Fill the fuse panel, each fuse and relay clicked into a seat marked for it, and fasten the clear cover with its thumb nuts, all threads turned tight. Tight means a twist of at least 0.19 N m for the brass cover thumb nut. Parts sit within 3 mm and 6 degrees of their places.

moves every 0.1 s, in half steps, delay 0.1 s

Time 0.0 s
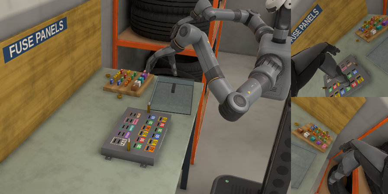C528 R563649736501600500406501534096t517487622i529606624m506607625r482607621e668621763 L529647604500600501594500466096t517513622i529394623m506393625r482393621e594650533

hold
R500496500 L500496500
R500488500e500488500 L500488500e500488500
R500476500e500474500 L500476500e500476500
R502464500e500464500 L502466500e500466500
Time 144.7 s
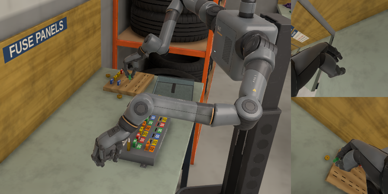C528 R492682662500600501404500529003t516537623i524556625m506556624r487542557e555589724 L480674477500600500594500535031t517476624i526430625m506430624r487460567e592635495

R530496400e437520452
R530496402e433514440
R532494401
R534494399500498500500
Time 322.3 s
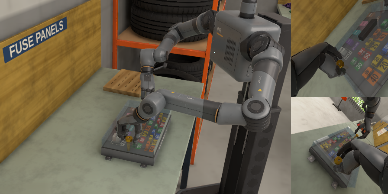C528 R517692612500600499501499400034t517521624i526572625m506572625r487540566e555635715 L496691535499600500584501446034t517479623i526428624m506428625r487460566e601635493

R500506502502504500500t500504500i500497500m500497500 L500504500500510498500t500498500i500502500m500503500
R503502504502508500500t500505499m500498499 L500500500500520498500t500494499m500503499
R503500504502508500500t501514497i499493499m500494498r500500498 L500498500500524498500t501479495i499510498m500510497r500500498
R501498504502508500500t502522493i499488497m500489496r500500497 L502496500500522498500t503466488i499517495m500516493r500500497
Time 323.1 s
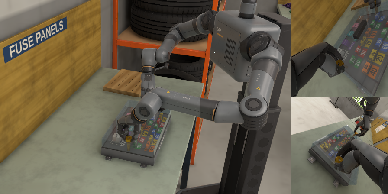C528 R517692613500600500495500400021t517529623i525567624m506567624r487540563e556635716 L497691534500600500573500432021t518470622i525434623m506433624r487460563e598634493

Rt502523492i499487497m500489496r500500497 Lt501472489i499512496m500515494r500500497
Rt505536483i498480493m500482492 Lt503463483i499517494m500519491
Rt505537482i498480493m500482492r500501498 Lt503463482m500520491r500499497
R500498500t505538481i498478492m500480491r500501498 Lt503462481i499519493m500522490
Rt505538482 Li499518494r500499498
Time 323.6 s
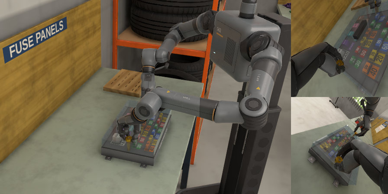C528 R517692613500600500495500400020t517530623i525567624m506567624r487541559e556635716 L497691535500600500573500432020t519470623i525435624m506433624r487459559e598633493

Rr500501498 Lr500499498
Rr500501499
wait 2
R500498500500504500500 L498498500500504500500
R500498500500518500500 L498498498500518500500
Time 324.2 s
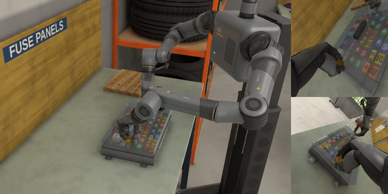C528 R517692613500600500495500400020t517530623i525567624m506566624r487542557e556635716 L497691535500600500573500431019t519470623i525436624m506434624r486458556e598633493

R500498500500534500500 L498498498500534500500
R498498500500542500500 L500498500500544500500
R498498502500542500500e538536496 L500498500500546500500t499462481r500499500
R496498503500542502500t510538481r500501499 L500498500500544500500
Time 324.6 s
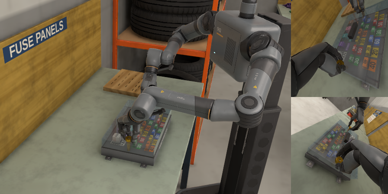C528 R518692612501600500470500405019t512530623i525565624m506567624r487542557e561639716 L496691534500600500554500416019t522470623i525435624m506434624r486458556e594633494

R494498503500542502500 L502498502502542498500
R495498505500528502500t514539481i498481493 L502498502500526498500t498463482i498521493
L503498504500510498500
L505498503
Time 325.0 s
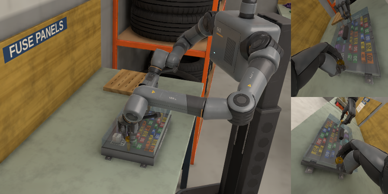C528 R518692612500600500450500414019t509530622i525565624m506567624r486543556e568646715 L496691534500600500534500406019t521470623i525433625m506435624r486457556e588632497

Rt517539481
hold
Lt496463482i498521492m500520491
Rt513531488i499485495m500484493 L505498503500506500500
R504498501t501511497i499493498m500498499 L505498503500518500500
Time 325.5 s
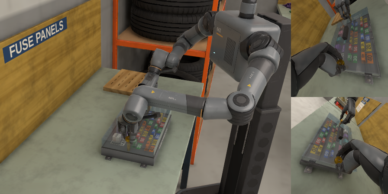C528 R517692613500600500449500414018t514530623i525567625m506563623r486543556e568646715 L496691534500600500533500406019t521470623i525433625m506435624r486457556e588632497

R506496499t495499500i500498500m500505502 L504498501500530500500
R506496499t496499499i500499499m500506501 L504498501500538500500
R506496499t497498499i500499499m500505501 L502498500498536500500
R504496499t499498499i500500499m500504500 L496498499498522500500t498463482i499516494m500523489
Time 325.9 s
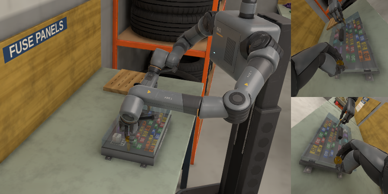C528 R517692612500600500449500414023t511528623i525568625m506567624r486543556e568646714 L497691534500600501516501401018t519470623i525437624m506433625r486457556e584632500

R500496500t501493500i500504500m500506500r500499502 L496498499
R500486500t504493501i501505500m500507500r500499505 L496498501500504500500
R500472500t505495501i500505500m500504500r500499506
R498456502t505498501i500501500m500499500r500499505
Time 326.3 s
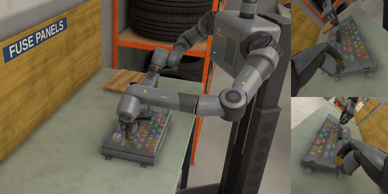C528 R518690612500600500449500414033t511523622i526572624m506574624r487542558e567646715 L497691534500600500507500400018t519470623i525437624m506433625r486457556e582631501

R498446500i500499500m500497500r500499505
R500452500m500497500r500499504
R500464498t501501500r500499503e498514490 Lt496463482
R498468498e527564459
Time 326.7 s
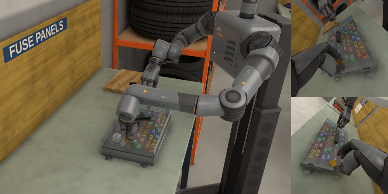C528 R518679612500600500449500414035t516521623i526573624m506573624r487541565e564642716 L497691534500600501507501400018t519470623i525437624m506433625r486457556e581631501

R498468498r500500501e558614413
R498468500e570624376
R498468502e562602362
R498462502e548578340 L496498499
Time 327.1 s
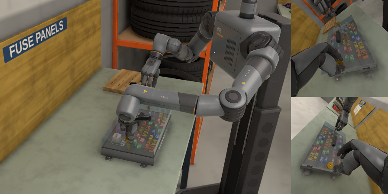C528 R518672612500600499449499414034t517521623i526572624m506572624r487540566e575663699 L497691534500600501507501400018t519470623i525437624m506433625r486457556e581631501

R498452500e532554328
R500458500e511526364
R500472500e500508417
R498484500502500500500e495500458 Lt495463482i499515495m500524488
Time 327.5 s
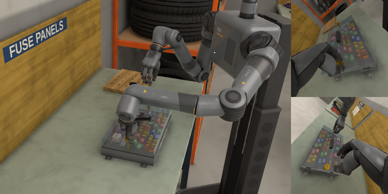C528 R518663612500600499449499414034t517521623i526572624m506572624r487540566e584675667 L497691534500600501507501400018t519470623i525437624m506433625r486457556e581631501

R498494500
hold
hold
hold
hold
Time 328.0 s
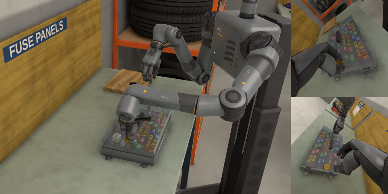C528 R518661612500600500449500414034t517521623i526572624m506572624r487540566e583675662 L497691534500600501507501400018t519470623i525437624m506433625r486457556e581631501

hold
R496500501
Lt494463482i499515495
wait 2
L496496501t497475491i500510497m500517493
L496496499498502500500t499494499i500502500m500504499
L496494499t500501500i500499500m500499500
